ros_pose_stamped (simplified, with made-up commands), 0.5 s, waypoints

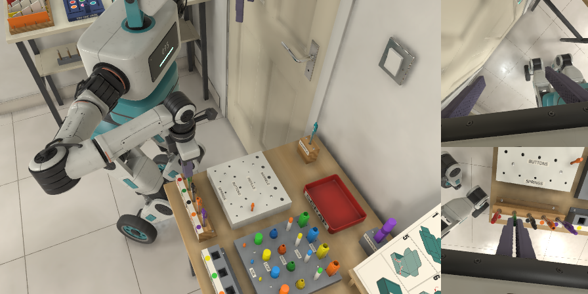R 331 -298 114, 0 0 -100, 66 -75 0, 6. L 316 307 285, 0 0 -100, 0 -100 0, 128. Base. Camera 618 -839 988, -20 59 -78, 95 33 0
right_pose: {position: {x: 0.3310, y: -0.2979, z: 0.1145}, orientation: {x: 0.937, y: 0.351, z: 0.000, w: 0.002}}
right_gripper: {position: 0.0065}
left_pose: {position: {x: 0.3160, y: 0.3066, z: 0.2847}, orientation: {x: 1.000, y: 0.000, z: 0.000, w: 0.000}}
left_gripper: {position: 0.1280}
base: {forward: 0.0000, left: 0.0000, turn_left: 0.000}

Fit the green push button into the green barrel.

right_pose: {position: {x: 0.3304, y: -0.2984, z: 0.0993}, orientation: {x: 0.936, y: 0.351, z: -0.001, w: 0.001}}
right_gripper: {position: 0.0003}
left_pose: {position: {x: 0.3161, y: 0.3065, z: 0.2846}, orientation: {x: 1.000, y: 0.000, z: 0.000, w: 0.000}}
base: {forward: 0.0000, left: 0.0001, turn_left: 0.000}
